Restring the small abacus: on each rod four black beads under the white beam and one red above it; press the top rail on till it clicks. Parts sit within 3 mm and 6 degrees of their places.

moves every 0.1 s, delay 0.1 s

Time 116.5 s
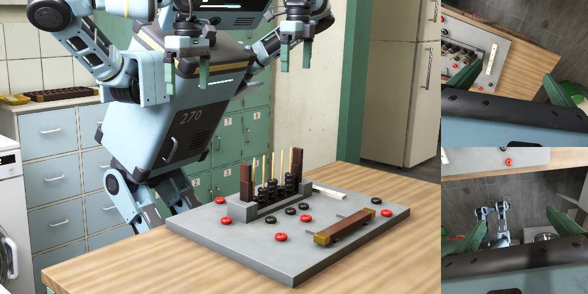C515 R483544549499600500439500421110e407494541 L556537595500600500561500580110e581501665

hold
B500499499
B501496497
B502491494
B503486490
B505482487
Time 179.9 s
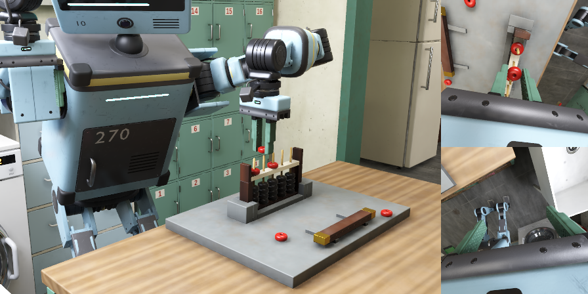C515 R409544491499600500416500446110e335494509 L528576523500600500430500571025e566522590

L500513500
L500521500e501504499
L500522500e501504499
L500516500e502506500
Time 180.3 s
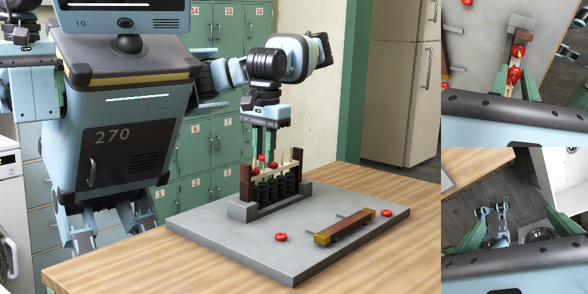C515 R409544491499600500416500446110e335494509 L529582523500600500430500571024e566524590

L500509500
hold
L500500500
L500500500
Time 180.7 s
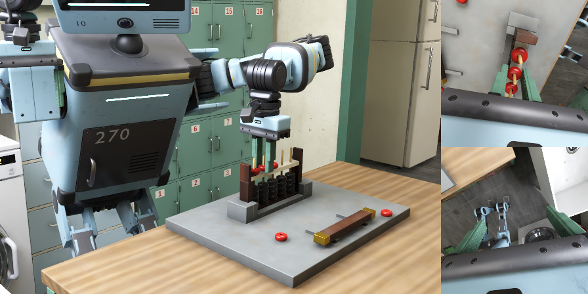C515 R409544491499600500416500446110e335494509 L529587523500600500430500571024e567526590

hold
L500500500500499500516
hold
hold
hold
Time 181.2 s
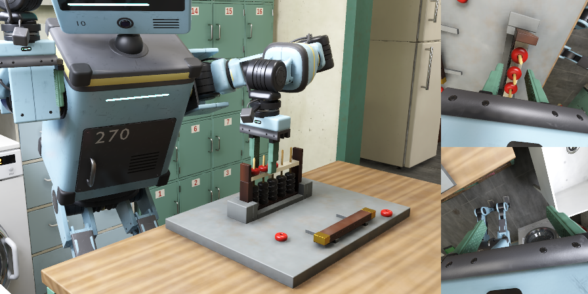C515 R409544491499600500416500446110e335494509 L529587523500600500429500571040e567526590

L500492499
L500479498
L501471491
L503471481
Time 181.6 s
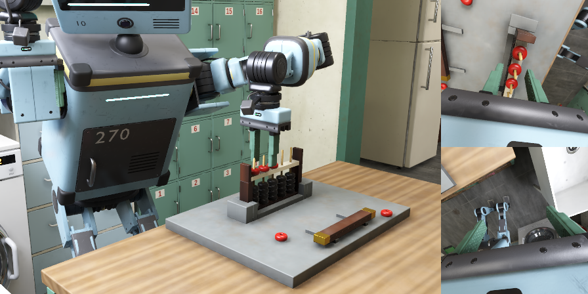C515 R409544491499600500416500446110e335494509 L529581522500600500429500570040e566524590

L505483470
L506503462
L507520460
L507529462e487511470
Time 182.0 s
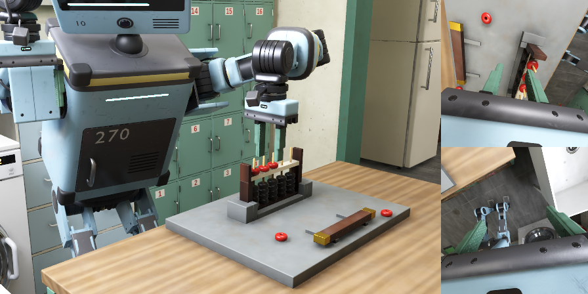C515 R408544491499600500416500446110e335494509 L531577508500600501429499571040e562522581

L506534464499500499500e487514472
L506536466
L506538468
L506539469
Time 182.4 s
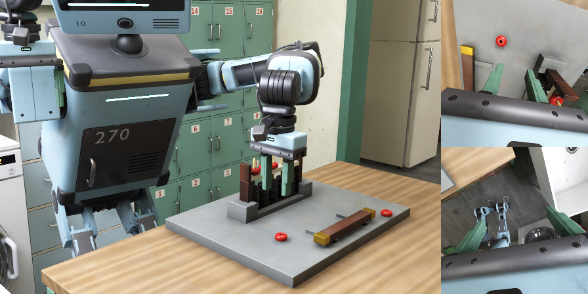C515 R408544491499600500416500446110e335494509 L534591493500600501429500570040e556529568

L504536474
L503530482
L502520490
L501509497
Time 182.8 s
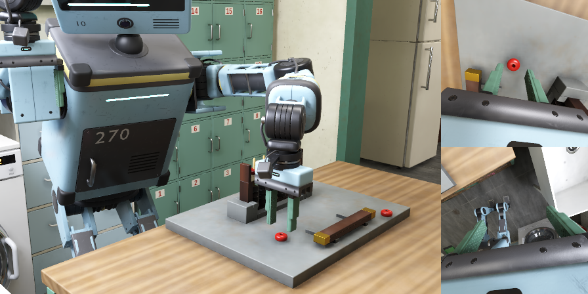C515 R409544491499600500416500446110e335494509 L535606483500600501429500571040e550539559

hold
L500501500
hold
L500500500
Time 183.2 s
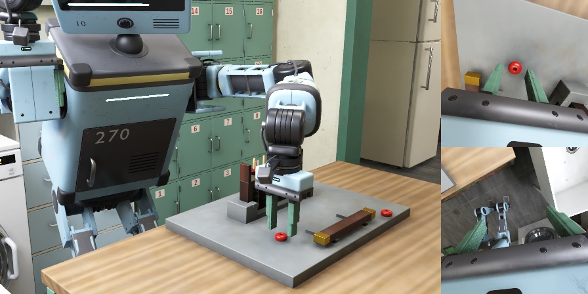C515 R409544491499600500416500446110e335494509 L535607483501600500429500571040e550540558

L500504500
L500513501
L500515501
hold
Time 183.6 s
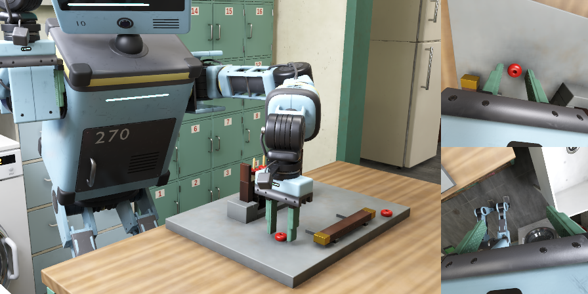C515 R408544491499600500416500446110e335494509 L535610483500600500429500571040e550541558

L500501500
hold
L500500500
L500500500500500500481
hold
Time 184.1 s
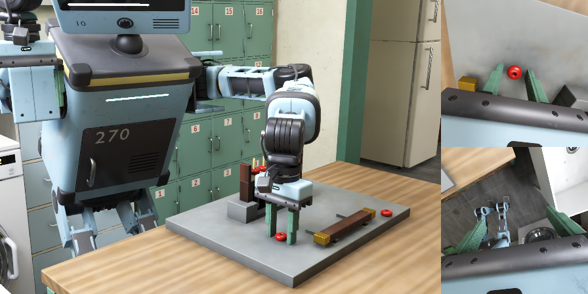C515 R408544491499600500416500446110e335494509 L535611483501600500429500571040e550542558

hold
hold
L501492502
L501478505
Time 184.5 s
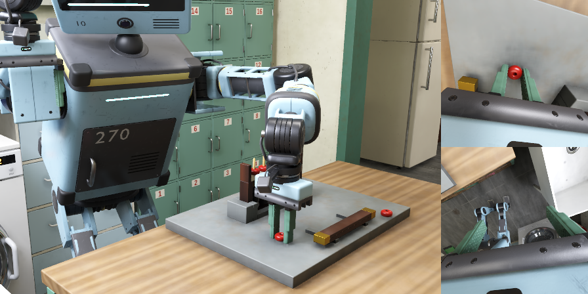C515 R409544491499600500416500446110e335494509 L535611483501600500429500571024e550542558

L501465512
L502459521
L503459530e517473528
L504463536
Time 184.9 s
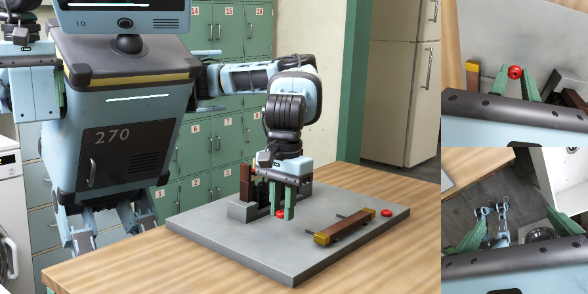C515 R408544491500600500416500446110e335494509 L536598489501600500429501571024e554535563

L505467541500501501500
L505472544
L505475545
L505478547
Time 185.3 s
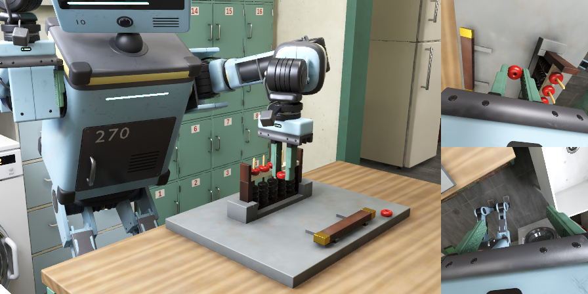C515 R409544491499600500416500446110e335494509 L538583506500600499430501571024e562526579

L506481549
L506485550e511495545
L505493544e508498540
L503503530
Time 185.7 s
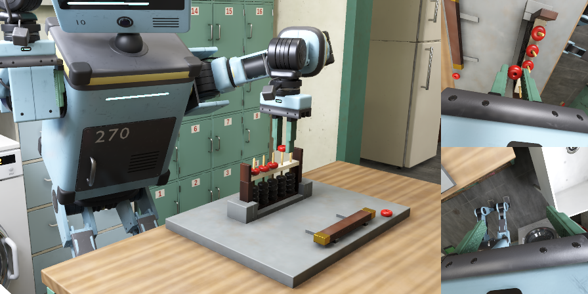C515 R409544491500600500416500446110e335494509 L540575527500600499430501571024e569523599

L502507517
L501505506
hold
hold
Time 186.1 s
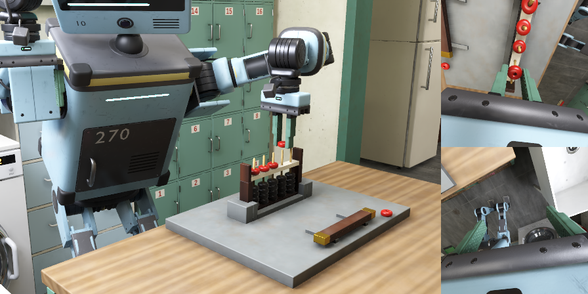C515 R409544491500600500416500446110e335494509 L541576536500600499430500571024e571525607

L500500500
L500501500
L499502500
L499504500
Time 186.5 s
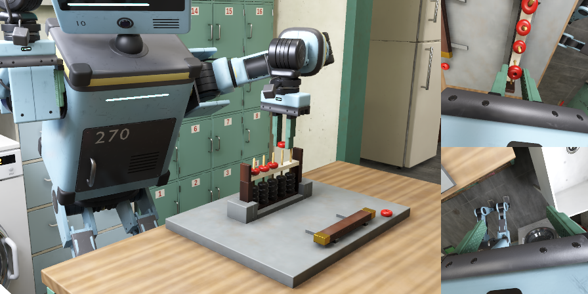C515 R409544491499600500416500446110e335494509 L541576535500600500430500571024e570525607

L500507500
L500513500
L500520500
L500521500
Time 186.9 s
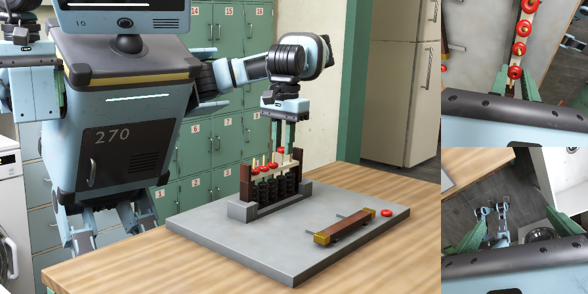C515 R408544491499600500416500446110e335494509 L541581535500600500430500571024e571526607

L500516500
L500509500
L500504500
hold
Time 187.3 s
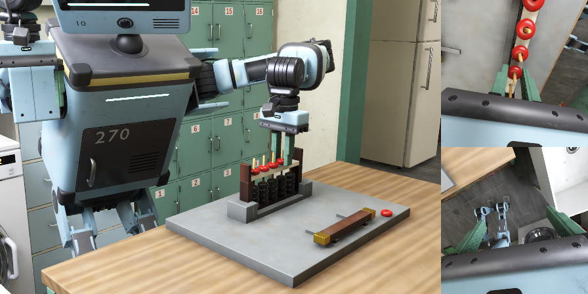C515 R409544491499600500416500446110e335494509 L541587535500600500430500571024e572529606

hold
L500500500500500500516
hold
hold
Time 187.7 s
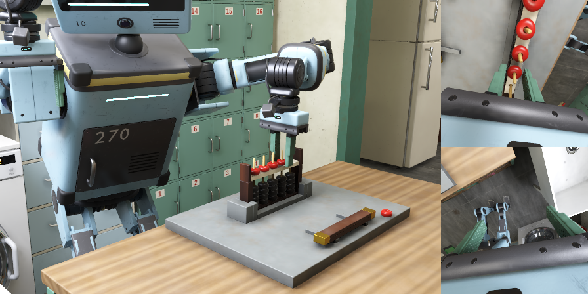C515 R409544491499600500416500446110e335494509 L541587535500600500430500571038e572530606

hold
L500497500
L501484500
L504470499e497487502
L518468494e497487502
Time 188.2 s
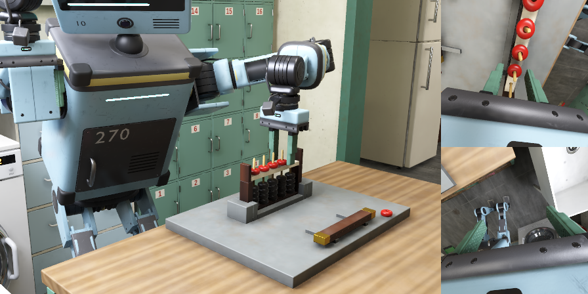C515 R409544491499600500416500446110e335494509 L541584535500600500430500571040e571529607

L532474488e498492500
L543489485e499499495
L548504483
L549514483
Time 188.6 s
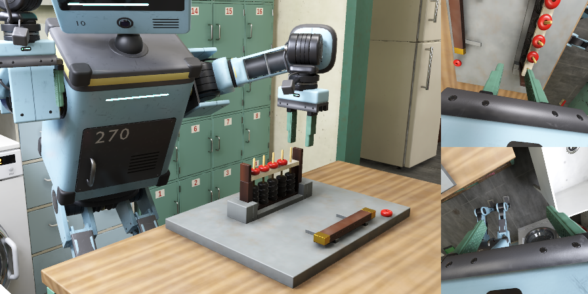C515 R408544491499600500416500446110e335494509 L553573531499600500430500571040e570525606

L548519483
L546524484
L545527484
L544529484
